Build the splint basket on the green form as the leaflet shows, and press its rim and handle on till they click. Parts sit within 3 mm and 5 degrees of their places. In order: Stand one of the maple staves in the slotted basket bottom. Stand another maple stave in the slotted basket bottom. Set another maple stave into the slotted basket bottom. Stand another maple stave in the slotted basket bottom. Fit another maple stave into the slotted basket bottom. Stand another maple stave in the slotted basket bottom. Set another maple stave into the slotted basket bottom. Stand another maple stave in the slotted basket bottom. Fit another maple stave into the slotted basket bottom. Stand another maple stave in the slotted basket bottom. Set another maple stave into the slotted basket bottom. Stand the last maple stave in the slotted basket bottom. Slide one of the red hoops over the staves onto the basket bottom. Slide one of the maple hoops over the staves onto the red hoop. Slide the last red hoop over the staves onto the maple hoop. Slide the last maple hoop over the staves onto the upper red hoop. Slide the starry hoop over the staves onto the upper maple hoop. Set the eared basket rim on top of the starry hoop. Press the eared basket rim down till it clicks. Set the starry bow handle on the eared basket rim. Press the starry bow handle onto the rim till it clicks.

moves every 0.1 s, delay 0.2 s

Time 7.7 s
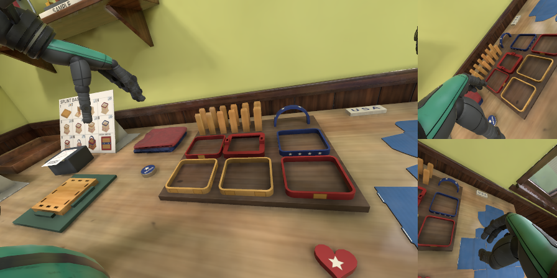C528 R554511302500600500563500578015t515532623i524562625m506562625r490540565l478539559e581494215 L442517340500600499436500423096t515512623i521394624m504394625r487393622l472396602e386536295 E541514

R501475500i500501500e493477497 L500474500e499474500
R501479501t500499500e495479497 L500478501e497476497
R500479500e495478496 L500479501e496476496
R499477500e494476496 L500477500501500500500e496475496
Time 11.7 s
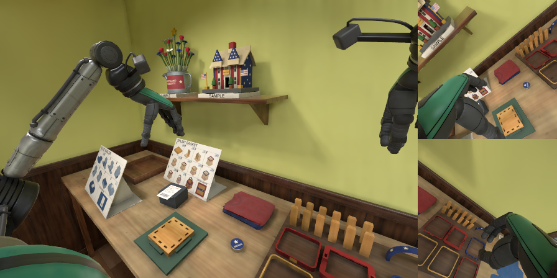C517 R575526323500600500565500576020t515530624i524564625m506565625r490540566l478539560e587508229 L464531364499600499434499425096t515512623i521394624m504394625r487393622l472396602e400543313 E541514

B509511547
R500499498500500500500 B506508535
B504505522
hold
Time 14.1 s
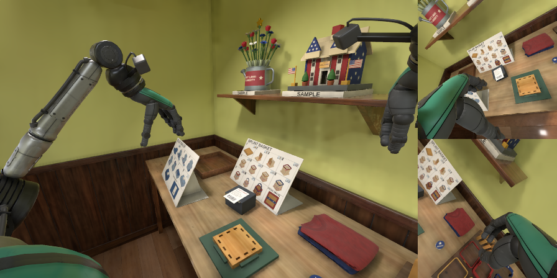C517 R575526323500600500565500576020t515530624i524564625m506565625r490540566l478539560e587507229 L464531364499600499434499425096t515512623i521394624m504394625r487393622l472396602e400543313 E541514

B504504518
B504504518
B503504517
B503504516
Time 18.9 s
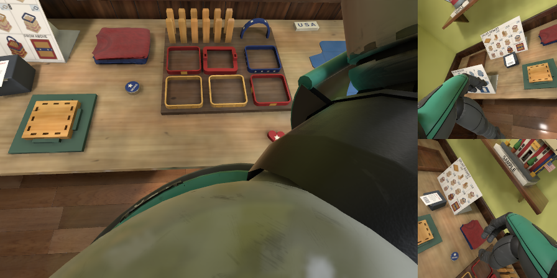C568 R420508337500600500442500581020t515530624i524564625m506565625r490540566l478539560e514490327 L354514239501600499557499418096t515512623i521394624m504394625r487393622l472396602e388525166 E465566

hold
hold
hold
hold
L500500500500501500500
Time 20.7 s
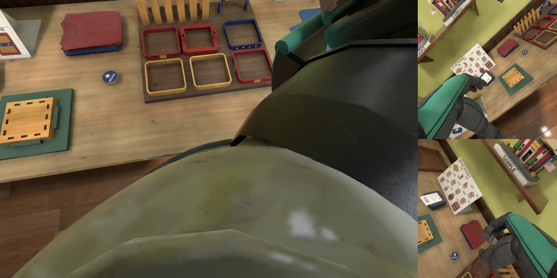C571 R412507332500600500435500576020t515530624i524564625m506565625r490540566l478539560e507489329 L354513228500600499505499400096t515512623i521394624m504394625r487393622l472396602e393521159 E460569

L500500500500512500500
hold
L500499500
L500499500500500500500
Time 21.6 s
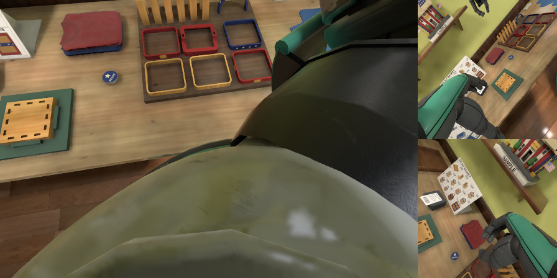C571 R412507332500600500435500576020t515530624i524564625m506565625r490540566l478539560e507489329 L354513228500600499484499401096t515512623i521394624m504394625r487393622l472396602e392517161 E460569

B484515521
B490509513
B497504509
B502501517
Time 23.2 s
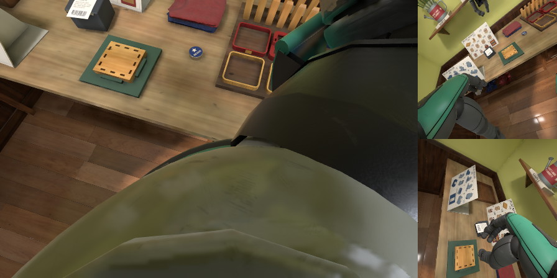C571 R412508332500600500435501576020t515530624i524564625m506565625r490540566l478539560e507489329 L354513228500600499484499401096t515512623i521394624m504394625r487393622l472396602e392517161 E460569

hold
hold
hold
hold
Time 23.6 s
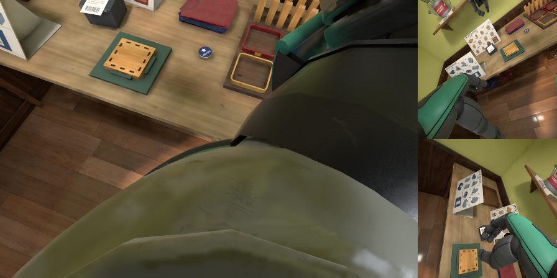C571 R412507332500600500435500576020t515530624i524564625m506565625r490540566l478539560e507489329 L354513228500600499484499401096t515512623i521394624m504394625r487393622l472396602e392517161 E460569

hold
hold
hold
E500498
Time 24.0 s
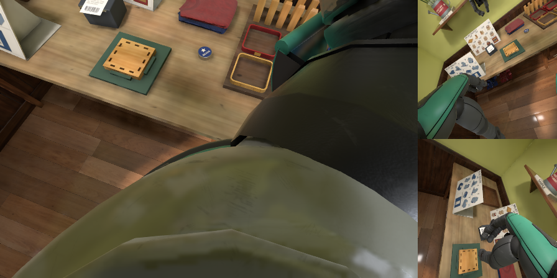C571 R412507332500600500435500576020t515530624i524564625m506565625r490540566l478539560e507489329 L354513228500600499484499401096t515512623i521394624m504394625r487393622l472396602e392517161 E460569

E498481
E493453
E489424
E486411
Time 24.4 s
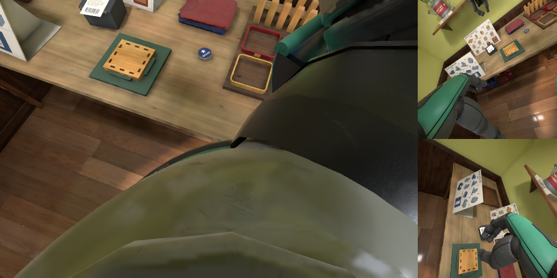C571 R412508331500600500435500576020t515530624i524564625m506565625r490540566l478539560e507490329 L354513228500600499484499401096t515512623i521394624m504394625r487393622l472396602e392517161 E460568

E488422
E492450
hold
hold
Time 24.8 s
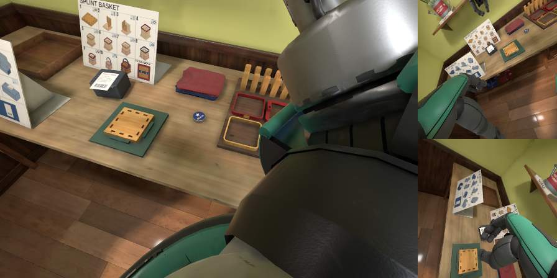C552 R407513321500600500431500573020t515530624i524564625m506565625r490540566l478539560e502495324 L355518215500600499489499401096t515512623i521394624m504394625r487393622l472396602e396522150 E457549

hold
hold
hold
hold
hold
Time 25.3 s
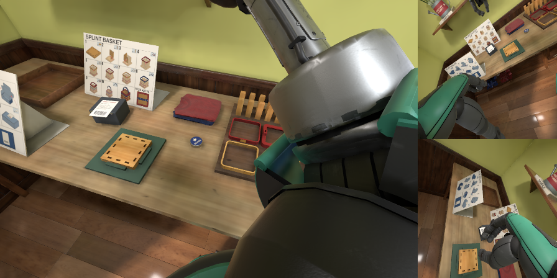C547 R406514319500600500430500572020t515530624i524564625m506565625r490540566l478539560e501496322 L355520212500600499491499400096t515512623i521394624m504394625r487393622l472396602e398523147 E456545

R500501499499500500500
R499502498496500501500
R499504496493500503500
R498507493489500504500e505504506
R498508490486501505500e507504507
R498508488482502506500e509507509
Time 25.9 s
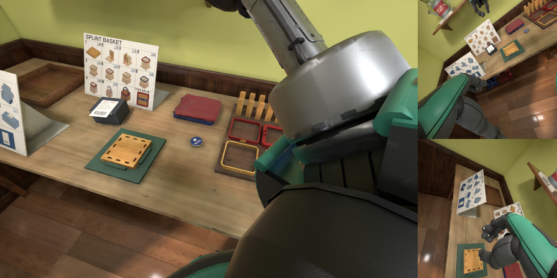C547 R406516317498600493430504572020t515530624i524564625m506565625r490540566l478539560e501497324 L355520212500600499491499400096t515512623i521394624m504394625r487393622l472396602e398523147 E456545

R498508485478502507500e509510511
R498507483474503507500e511512512
R499503481470504507500e512513512
R500500481466506507500e514514513
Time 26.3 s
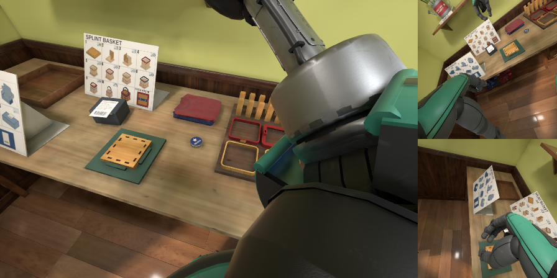C547 R404519311489593466431518570020t515530624i524564625m506565625r490540566l478539560e505500327 L355520212500600499491499400096t515512623i521394624m504394625r487393622l472396602e398524147 E456545

R501495481462508507500e517516514
R503488483458510506500e520519515
R504483487455512505500e520519514
R505477493451513503500e523519513
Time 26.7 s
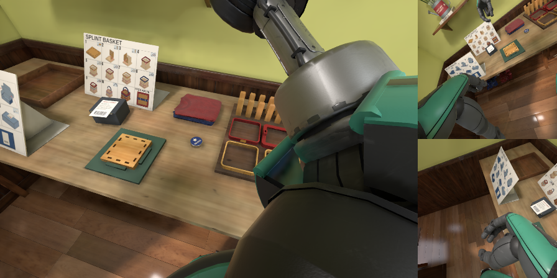C547 R404517301475564427435545561020t515530624i524564625m506565625r490540566l478539560e511506332 L355520212500600499491499400096t515512623i521394624m504394625r487393622l472396602e398523147 E456545

R507472500447514501500e526523513
R509468511444515499500e527525512
R510467523441516497500e529524511
R512470535438517494500e531522508
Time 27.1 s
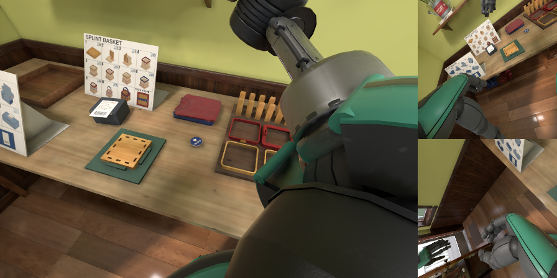C547 R405505298457501410442577528020t515530624i524564625m506565625r490540566l478539560e520515338 L355520212500600499491499400096t515512623i521394624m504394625r487393622l472396602e398524147 E456545

R513474546435517492500e532522506
R515482557433516491500e533523504
R518494567432515490500e536521501
R521506573430515489500
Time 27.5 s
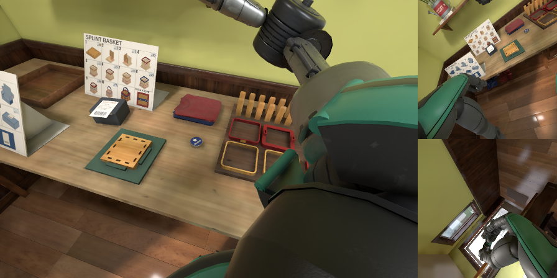C547 R409490316435440453450580467020t515530624i524564625m506565625r490540566l478539560e533523341 L355520212500600499491499400096t515512623i521394624m504394625r487393622l472396602e398523147 E456545

R524519574429515488500
R528538571428514488500
R532550566428515488500
R535562557428515488500
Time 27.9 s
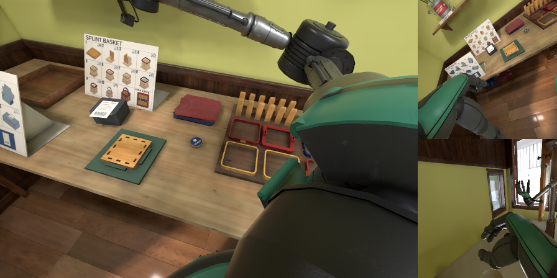C547 R417495349422447534447526419020t515530624i524564625m506565625r490540566l478539560e547531341 L355520212500600499491499400096t515512623i521394624m504394625r487393622l472396602e398524147 E456545

R540571544428516489500
R547576531429518489500e537507484
R559576524431523489500e538501481
R577563526440530488500
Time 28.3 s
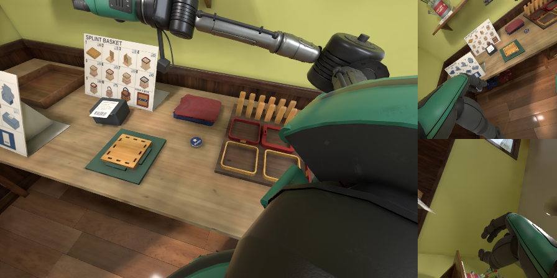C547 R433525372432520570429458443020t515530624i524564625m506565625r490540566l478539560e563535336 L355520212500600499491499400096t515512623i521394624m504394625r487393622l472396602e398524147 E456545

R595532537459537490500
R608504545477539491500
R616487545488540493500e540492462
R619483536491539495500e535500460
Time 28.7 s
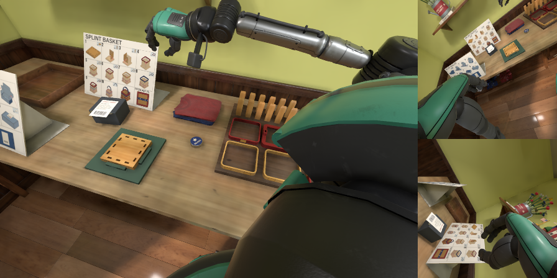C547 R469548385468577556414452517020t515530624i524564625m506565625r490540566l478539560e581532325 L355520212500600499491499400096t515512623i521394624m504394625r487393622l472396602e398523147 E456545

R617487523491538498500e531508459
R613493510490537500500e526513460
R606501498489536503500e522519460
R597507488489534505500e517522463
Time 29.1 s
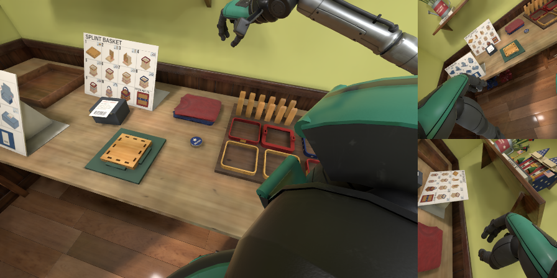C547 R519544398502586550436463567020t515530624i524564625m506565625r490540566l478539560e597531308 L355520212500600499491499400096t515512623i521394624m504394625r487393622l472396602e398523147 E456545

R586512481489531506500e511524465
R575516477488528507500e508524469
R564521474488525507500e504524473
R553522473489522508500e501523477
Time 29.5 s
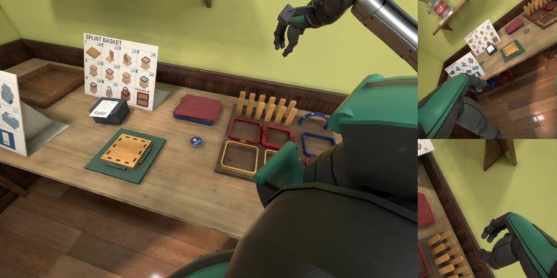C547 R558548391513594531477473593020t515530624i524564625m506565625r490540566l478539560e604540292 L355520212500600499491499400096t515512623i521394624m504394625r487393622l472396602e398523147 E456545

R543521473490519508500e499522480
R535522475491517507500e498521482
R527519478492514506500e497518486
R520517481493511505500e497513489
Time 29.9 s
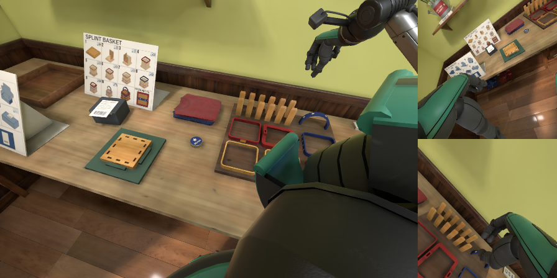C547 R579557378508599512509488599020t515530624i524564625m506565625r490540566l478539560e605550280 L355520212500600499491499400096t515512623i521394624m504394625r487393622l472396602e398523147 E456545

R514514484494508504500e497511492
R509510489496506503500e497509495
R506506493497504502500
hold
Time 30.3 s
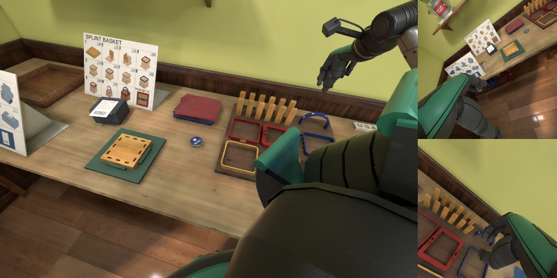C547 R586564370501600502525498597020t515530624i524564625m506565625r490540566l478539560e604557275 L355520212500600499491499400096t515512623i521394624m504394625r487393622l472396602e398523147 E456545

hold
hold
hold
R502506508
R505513518
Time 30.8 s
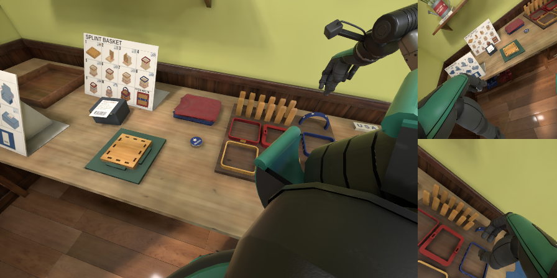C547 R587566369500600500527500596020t515530624i524564625m506565625r490540566l478539560e604558274 L355520212500600499491499400096t515512623i521394624m504394625r487393622l472396602e398523147 E456545

R508520529
R510525537e498498520
R512528541e497497524
R512529542e496496526
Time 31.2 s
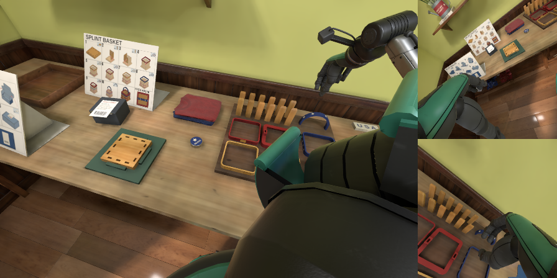C547 R590572378500600500527500596020t515530624i524564625m506565625r490540566l478539560e604557277 L355520212500600499491499400096t515512623i521394624m504394625r487393622l472396602e398523147 E456545

R511529542e495494527
R511529541e493495528
R510530534
R508530526
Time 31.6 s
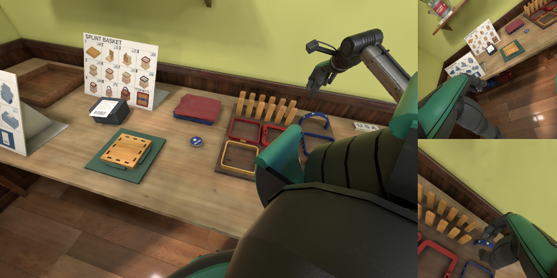C547 R595584395500600499527501596020t515530624i524564625m506565625r490540566l478539560e602555288 L355520212500600499491499400096t515512623i521394624m504394625r487393622l472396602e398523147 E456545

R504527516
R502523508
R501514502
hold
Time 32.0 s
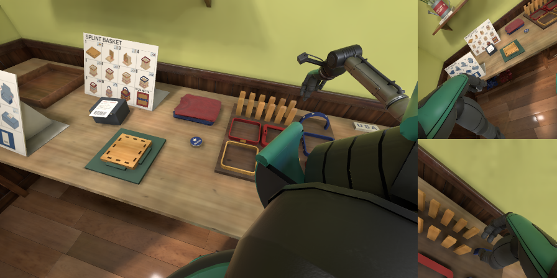C547 R597596405500600499527501596020t515530624i524564625m506565625r490540566l478539560e600553296 L355520212500600499491499400096t515512623i521394624m504394625r487393622l472396602e398523147 E456545

hold
hold
R496510500500499500500
R492520499
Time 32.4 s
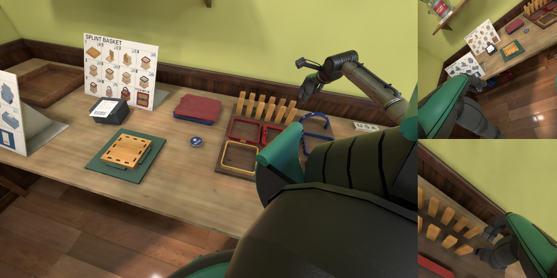C547 R597598405500600500527500596020t515530624i524564625m506565625r490540566l478539560e600553297 L355520212500600499491499400096t515512623i521394624m504394625r487393622l472396602e398523147 E456545

R491526499e498507499
R493527499
R496526500
R499523500
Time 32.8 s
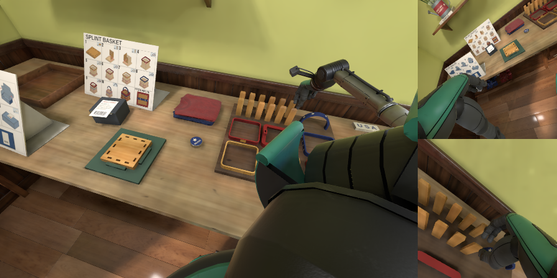C547 R595606405500600500526500596020t515530624i524564625m506565625r490540566l478539560e599554296 L355520212500600499491499400096t515512623i521394624m504394625r487393622l472396602e398523147 E456545

R500514500
hold
hold
Rt500502500i500498500m500497500
